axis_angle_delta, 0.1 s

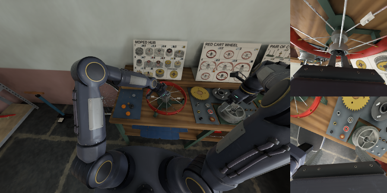R 389 -423 216, 0 0 -100, 50 -86 0, 110. L 537 -110 111, 34 -58 -74, 86 50 0, 15. Base. Head 5 52. Camera 48 5 679, 61 5 -79, 9 -100 0

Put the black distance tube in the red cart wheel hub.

right position: 0.0 0.0 0.0
left position: 0.0 -0.1 -0.1; gripper: 3.0
base: 0.0 0.0 0.0
